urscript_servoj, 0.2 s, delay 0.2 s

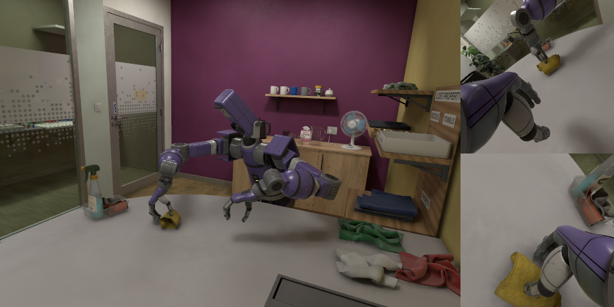R joints 124 17 -90 65 75 -91 99, 640 -72 45, -24 31 -92, 57 -72 -39, 52, tips 16 12 124, 21 79 126, 4 79 126, -13 79 122. L joints 86 72 -41 107 105 -61 -32, 518 252 114, 10 -15 -98, -54 83 -18, 47, tips 15 -16 125, 21 -78 126, 4 -78 126, -12 -79 121. Torso joints 267. Base. Camera 1330 910 617, -74 -64 -22, -66 75 4
servoj([2.1668, 0.3042, -1.5747, 1.1315, 1.3077, -1.5825, 1.7333]) # right
rq_move(118) # right
set_thumb([0.016, 0.012, 0.124]) # right
set_index([0.021, 0.079, 0.126]) # right
set_middle([0.004, 0.079, 0.126]) # right
set_ring([-0.013, 0.079, 0.122]) # right
servoj([1.4959, 1.2637, -0.7166, 1.8616, 1.8393, -1.0692, -0.5631]) # left
rq_move(131) # left
set_thumb([0.015, -0.016, 0.125]) # left
set_index([0.021, -0.078, 0.126]) # left
set_middle([0.004, -0.078, 0.126]) # left
set_ring([-0.012, -0.079, 0.121]) # left
set_torso([0.267])
set_base([0.000, 0.000, 0.0000])

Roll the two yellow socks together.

servoj([2.1572, 0.3203, -1.5293, 1.0993, 1.3712, -1.5899, 1.6806]) # right
rq_move(98) # right
set_thumb([0.015, 0.009, 0.125]) # right
set_index([0.021, 0.085, 0.126]) # right
set_middle([0.004, 0.085, 0.126]) # right
set_ring([-0.013, 0.085, 0.122]) # right
rq_move(132) # left
set_index([0.021, -0.077, 0.125]) # left
set_middle([0.004, -0.078, 0.125]) # left
